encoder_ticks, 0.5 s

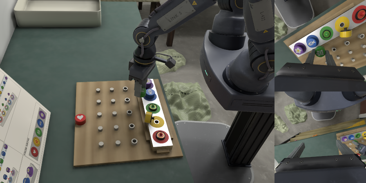R joints -14 7 28 107 -18 81 46, 312 -85 306, 0 0 -100, 0 100 0, 110. L joints -5 33 -6 107 -25 42 -6, 448 218 78, 1 0 -100, 42 91 0, 35. Torso joints 527. Base. Camera 491 890 679, -4 -74 -67, -100 -2 7
1893,2122,2361,3266,1842,2973,2576,110,1992,2421,1975,3265,1764,2531,1975,35,527,0,0,2048

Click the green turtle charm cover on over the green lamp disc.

1893,2123,2361,3266,1841,2973,2576,110,2015,2351,1921,3356,1769,2492,2044,26,527,0,0,2048
